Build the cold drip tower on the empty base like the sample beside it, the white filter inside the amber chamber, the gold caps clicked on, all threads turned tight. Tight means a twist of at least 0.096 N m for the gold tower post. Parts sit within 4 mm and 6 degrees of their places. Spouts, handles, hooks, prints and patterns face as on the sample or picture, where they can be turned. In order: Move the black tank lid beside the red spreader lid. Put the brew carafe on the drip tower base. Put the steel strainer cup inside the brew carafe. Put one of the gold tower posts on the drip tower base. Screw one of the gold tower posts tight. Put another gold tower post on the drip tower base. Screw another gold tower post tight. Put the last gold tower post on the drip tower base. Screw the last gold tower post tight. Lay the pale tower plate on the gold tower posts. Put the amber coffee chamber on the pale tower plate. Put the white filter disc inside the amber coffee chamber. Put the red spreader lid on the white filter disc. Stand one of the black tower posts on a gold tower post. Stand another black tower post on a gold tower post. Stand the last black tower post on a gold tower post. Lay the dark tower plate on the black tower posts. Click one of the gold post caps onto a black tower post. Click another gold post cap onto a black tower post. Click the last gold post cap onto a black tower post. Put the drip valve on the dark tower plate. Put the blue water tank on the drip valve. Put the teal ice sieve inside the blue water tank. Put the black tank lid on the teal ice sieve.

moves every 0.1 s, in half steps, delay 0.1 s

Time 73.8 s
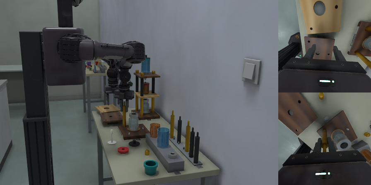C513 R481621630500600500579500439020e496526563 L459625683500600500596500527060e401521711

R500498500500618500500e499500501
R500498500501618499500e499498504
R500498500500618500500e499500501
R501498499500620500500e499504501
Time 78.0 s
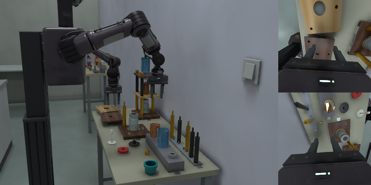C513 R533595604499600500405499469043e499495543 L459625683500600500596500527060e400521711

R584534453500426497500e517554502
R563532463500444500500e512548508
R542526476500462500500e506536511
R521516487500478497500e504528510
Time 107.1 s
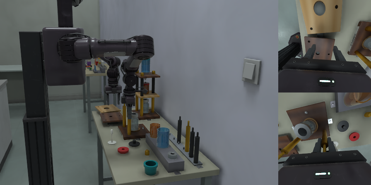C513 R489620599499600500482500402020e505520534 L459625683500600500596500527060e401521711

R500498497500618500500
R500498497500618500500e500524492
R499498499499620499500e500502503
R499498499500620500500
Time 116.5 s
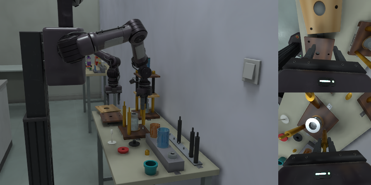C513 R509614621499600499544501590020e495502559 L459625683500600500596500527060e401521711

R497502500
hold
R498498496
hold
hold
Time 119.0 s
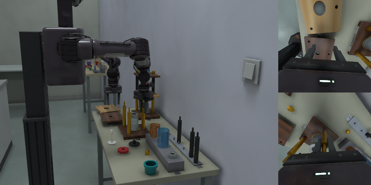C513 R509619621500600500572500431020e500523553 L459625683500600500596500527060e401521711

R501500499501618499500e500508503
R501500499500620500500e497498506
R501500499500620500500e497498506
R503500497500618500500e499504504
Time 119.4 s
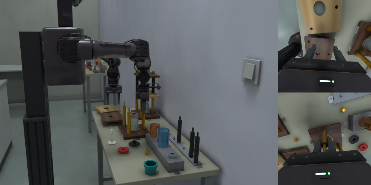C513 R509619621500600500479500402020e500523553 L459625683500600500596500527060e401520711

R501500496499618499500e497502506
R501500496499618499500e497500509
R501500496500620500500e499500504
R501500496500620500500e499500504
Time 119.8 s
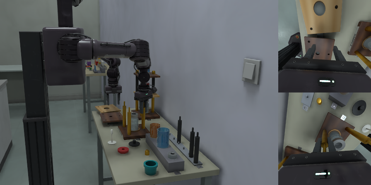C513 R509620621500600500416500446020e500523553 L459625683500600500596500527060e401521711

R501500496499618499500e497500511
R500500494500618500500e499502507
R500500494500618500500e499504504 Le504504501
R500500494499618501500e499502510
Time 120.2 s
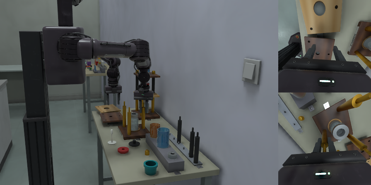C513 R509620621500600500409500542020e500523553 L459626683500600500596500527060e401520711

R498500496500618500500e499510501
R498500496500610500500
R498500496499570501500
hold
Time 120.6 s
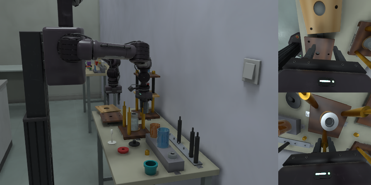C513 R510620621500600500453500588020e500526552 L459625683500600500596500527060e401521711

hold
hold
R498500496500500500510
R498500496500500500508
hold
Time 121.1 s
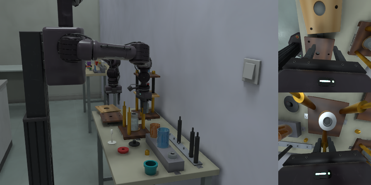C513 R510620621500600500453500588020e501526552 L459625683500600500596500527060e401521711

hold
hold
hold
R496498499500472500500
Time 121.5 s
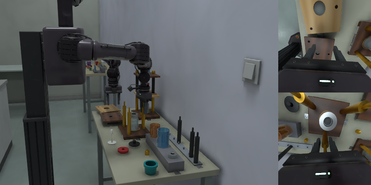C513 R510620621500600500453500588028e500527552 L459625683500600500596500527060e401521711

R497498497500424500500e497476511
R499498499500394500500
R499498499500384500500
R497498497500382500500e492468517
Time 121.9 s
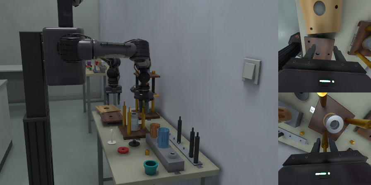C513 R509620621500600500412500547028e500521554 L459625683500600500596500527060e400521711

R498500496500382500500
R500498497500382500500e491464519
R499498499500382500500
R497498497500382500500
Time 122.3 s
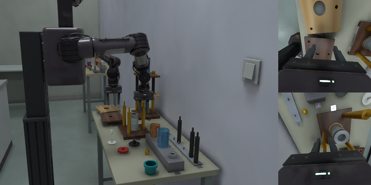C513 R510620621500600500413500450028e498513557 L459625683500600500596500527060e400521711

R497500497500380500500
R500498497501382501500
R500498497501382501500e493488510
R497498497500382500500e500506503
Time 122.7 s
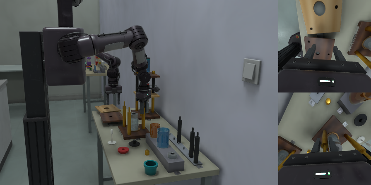C513 R510620621500600500475500403028e496507560 L459625683500600500596500527060e400521711

R497498497501382499500e501508501
R500498497501382499500e497500506
R500498497500382500500e496498507
R497498497500382500500e499504504
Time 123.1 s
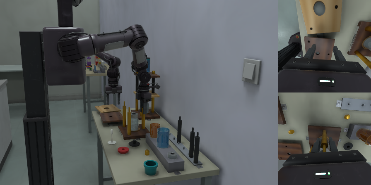C513 R510620621500600500560500420028e496507560 L459625683500600500596500526060e400521711

R499498499500382500500e500506503
R497500497500382500500e499504504
R499500499501382501500e499504504
R499498499501382501500e499504504
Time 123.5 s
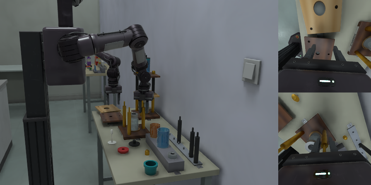C513 R509620621500600500600500497028e496507560 L459625683500600500596500527060e401521711

R498498496500380500500e499504504
R498498496500380500500e499504504
R499498499500382500500e495496509
R499498499500382500500
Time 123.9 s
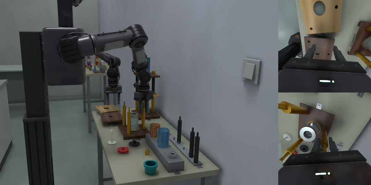C513 R509620621500600500564500577028e496507560 L459625683500600500596500527060e400521711

R497498497500382500500
R497498497500408500486
R498498496500456500500
hold
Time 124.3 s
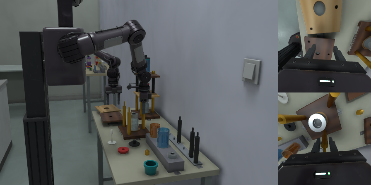C513 R509620621500600499494501600028e493502564 L459625683500600500596500527060e400521711

hold
hold
hold
hold
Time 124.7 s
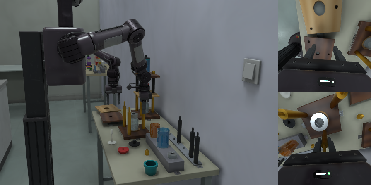C513 R509620621500600500494500600020e493502563 L459625683500600500596500527060e400521711

hold
R498500496500528500500
R498500496500576500500
R499500499500606500500e523546475
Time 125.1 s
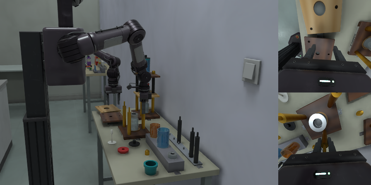C513 R509620621500600500521500598020e494504562 L459625683500600500596500527060e400521711

R499500499500616500500
R499500499500618500500
R499500499500618500500
R499500499500618500500
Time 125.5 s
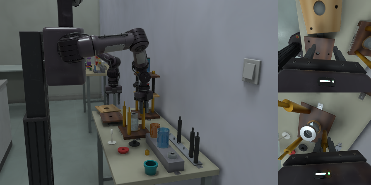C513 R509620621500600500589500546020e499513557 L459625683500600500596500526060e400521711

R500500497500618500500
R500500497500618500500
R500500497500618500500
R500498497500620500500
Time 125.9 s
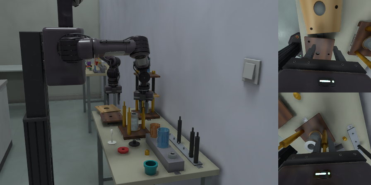C513 R509620621500600500591500459020e500521553 L459625683500600500596500527060e400521711

R500498497500618500500e500524497
R500498497500618500500e499502507
R500498497500618500500e499496510
R500500497500618500500e499502507
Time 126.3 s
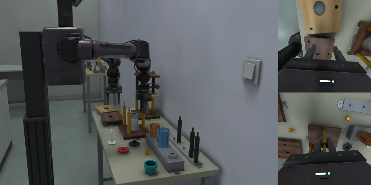C513 R509620621500600500524500403020e500524553 L459625683500600500596500527060e401521711

R500500497500618500500e499502507
R500500497500618500500e499498510
R500500497500618500500e499504507
R500500497500618500500e499504507
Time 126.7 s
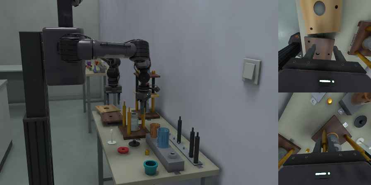C513 R509620621500600500439500421020e500524553 L459625683500600500596500527060e401521711

R500500497500620500500e499498510
R500500497500618500500e499500510
R500500497500618500500e499504507
R498500496500618500500e499498507
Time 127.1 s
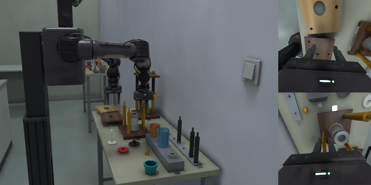C513 R509620621500600500401500510020e500524553 L459625683500600500596500527060e401521711

R498500496500618500500e499498507
R498500496500618500500e499504504
R498500496500618500500
R498498496500592500500
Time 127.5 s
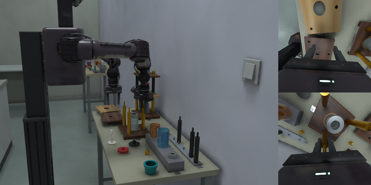C513 R509620621500600500437500578020e501525552 L459625683500600500596500527060e400521711

R498498496500544500500
hold
hold
R498498496500498500510
R498498496500498500508
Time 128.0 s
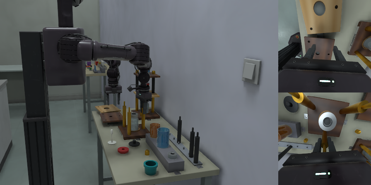C513 R509620621500600500453500588020e501527552 L459625683500600500596500527060e400521711

hold
hold
hold
R497498500500500500500
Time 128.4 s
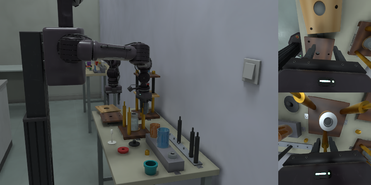C513 R510620621500600500453500588028e501527551 L459625683500600500596500527060e400521711

R497500500500492500500
R499500499500450500500e497484511
R499498499500406500500
R497498497500386500500
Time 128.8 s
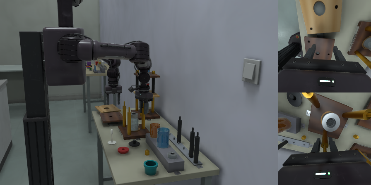C513 R510620621500600500424500565028e500524553 L459625683500600500596500527060e400521711

R497498497500382500500e495464517
R500498497500382500500
R500498497500382500500
R497498497500382500500
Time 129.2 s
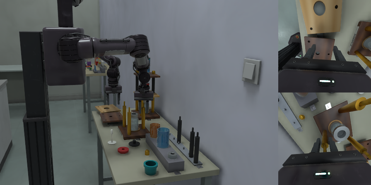C513 R510620621500600500402500481028e499516556 L459625683500600500596500527060e400521711

R497498497500382500500e486462523
R498498496500382500500
R500498497500382500500
R499498499501382501500e492486512
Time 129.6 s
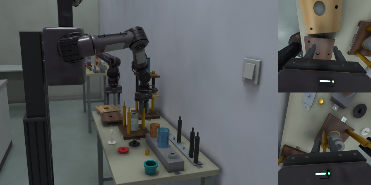C513 R510620621500600499454500411028e497508560 L459625683500600500596500527060e400521711

R497498497501382501500e497500506
R498498496501382499500e500504503
R500498497501382499500e500506503
R499500499500382500500e499506504
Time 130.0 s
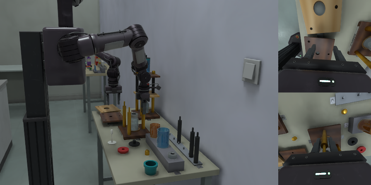C513 R510620621500600500550500414028e497507559 L459625683500600500596500527060e401521711

R499498499500382500500e499504504
R499498499500382500500e500506503
R497498497500382500500e500508503
R498500496501382501500e499504504
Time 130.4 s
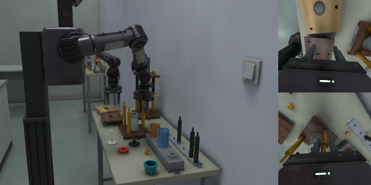C513 R509620621500600500597500475028e497508559 L459625683500600500596500527060e401521711

R500498497501382501500e497500506
R499498499500380500500e497500506
R497498497500380500500e497502506
R497498497500382500500e497502506
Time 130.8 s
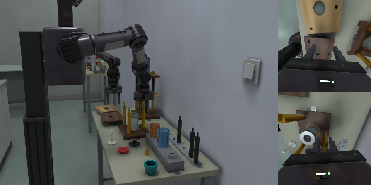C513 R509620621500600500580500560028e496507560 L459625683500600500596500527060e401521711

R499498499500382500500
R500498497500382500500
R498498496500390500486
R497498497501432501500
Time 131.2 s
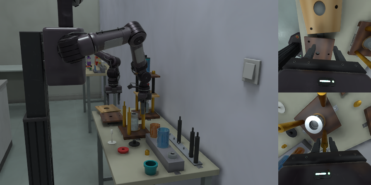C513 R509620621500600499505501600028e493502563 L459625683500600500596500527060e400521711

R497500497501476501500
hold
hold
hold
R500500497500510500500
